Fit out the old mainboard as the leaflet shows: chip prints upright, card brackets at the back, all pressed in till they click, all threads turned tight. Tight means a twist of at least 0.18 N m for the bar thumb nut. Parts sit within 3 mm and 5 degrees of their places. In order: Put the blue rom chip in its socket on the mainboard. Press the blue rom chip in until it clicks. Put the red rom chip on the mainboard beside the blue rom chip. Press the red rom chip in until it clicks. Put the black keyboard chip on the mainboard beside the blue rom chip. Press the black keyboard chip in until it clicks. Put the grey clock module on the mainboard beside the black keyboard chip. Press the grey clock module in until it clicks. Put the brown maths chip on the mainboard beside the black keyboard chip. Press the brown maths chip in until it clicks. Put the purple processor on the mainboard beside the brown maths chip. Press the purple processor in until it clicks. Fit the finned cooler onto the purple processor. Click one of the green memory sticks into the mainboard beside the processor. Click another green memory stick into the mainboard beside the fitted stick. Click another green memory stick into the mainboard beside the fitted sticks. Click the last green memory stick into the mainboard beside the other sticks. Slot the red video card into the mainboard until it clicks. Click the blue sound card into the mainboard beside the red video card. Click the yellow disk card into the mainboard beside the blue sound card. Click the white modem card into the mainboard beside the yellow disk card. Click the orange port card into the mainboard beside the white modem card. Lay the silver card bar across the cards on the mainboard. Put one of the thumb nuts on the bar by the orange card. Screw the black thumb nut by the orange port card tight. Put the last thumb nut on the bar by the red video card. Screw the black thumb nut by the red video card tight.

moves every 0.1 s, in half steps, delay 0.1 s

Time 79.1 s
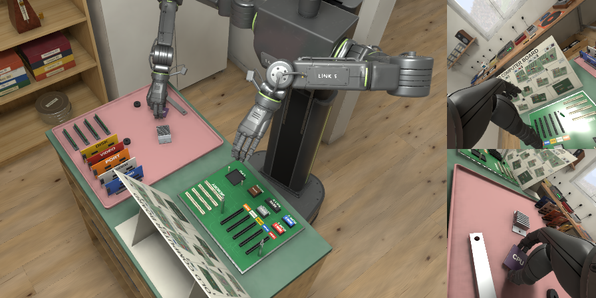C551 R456797533500600500480500402042t513511604i520565606m505566605r492533555l482533550e469716621 L524718433500600500561500579081t513510603i518411604m503410605r489410602l476412586e614667444

Rr500500498l501500498
Ri500498500r500500497
R501498502t500505500i500497500l500500498
R501492502r500500498l500500498
R502480499r500501498
R505458488
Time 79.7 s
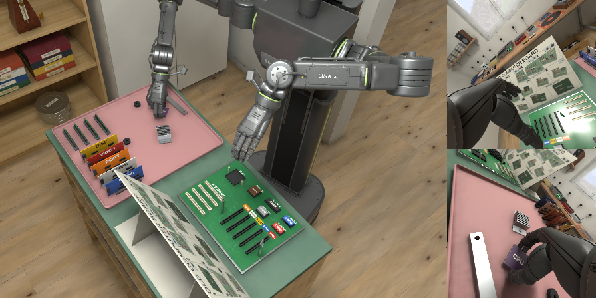C551 R456796533500600500479500402041t513512604i520566605m505566605r492533552l482533547e470716621 L524718433500600500561500579081t513510603i518411604m503410605r489410602l476412586e614667444

R512438468500502500500
R522434428500506500500
R531442390500514500500
R539458359501520502500
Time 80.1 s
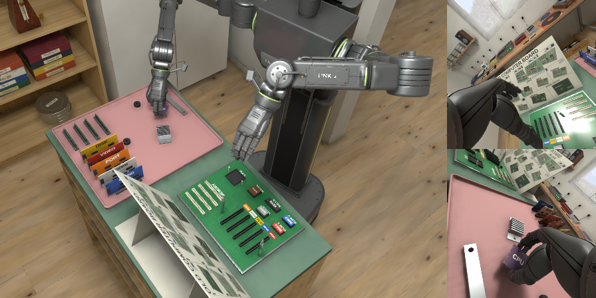C551 R457788527500600500478500402041t513512604i520566605m505566605r492534551l482533546e466716617 L524718433500600500561500579081t513510603i518411604m503410605r489410602l476412586e614667444

R543468343498526501500
R553474339498530501500
R566478341497534503500
R583478350497536503500
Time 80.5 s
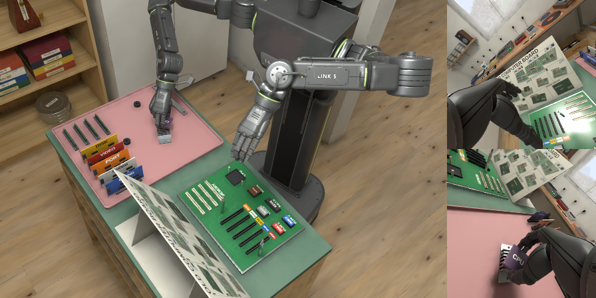C551 R464783504500600501465501406041t513512604i520566605m505566605r492534551l482533546e453714591 L524718433500600500561500579081t513510603i518411604m503410605r489410602l476412586e614667444

R601478358497538503500
R619478372496540501500e501508286
R632480387497540500500e524490282
R645480405497538500500t501506500i499498500r500501499l500501499e550458278 Le499502498
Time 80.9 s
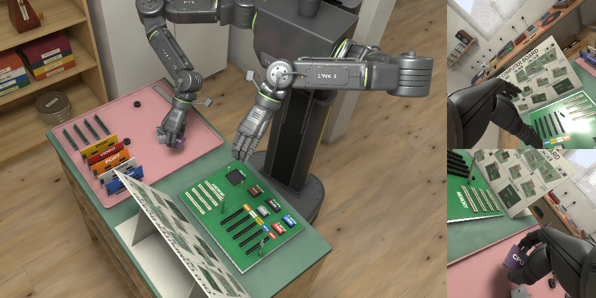C551 R479781482500600501447500415041t513512604i520566605m505566605r492534551l482533546e451715558 L524718433500600500561500579081t513510603i518411604m503410605r489410602l476412586e614667444

R653480416498536501500e580432278
R659480430500534503500e613408283
R657486437500534503500e642402301
R645514444500530503500e659424326
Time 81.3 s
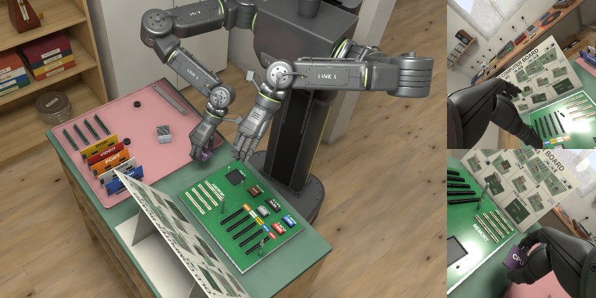C551 R502778468500600500431500427041t513513605i519566605m505566605r492535550l482534545e465703525 L524718433500600500561500579081t513510603i518411604m503410605r489410602l476412586e614667444

R626548453498526501500e657460357
R589572467498518501500e620502400
R552578484e570540441
R522560494e527548473
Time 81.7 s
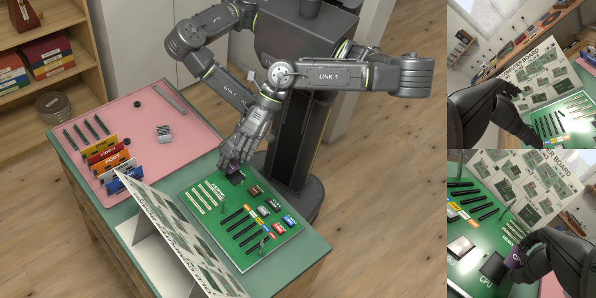C551 R521785461499600500422499438041t513513605i519566605m505566605r492535550l482534545e486700506 L525718433500600500561500579081t513510603i518411604m503410605r489410602l476412586e614667444

Re509534489
R501514504
hold
hold
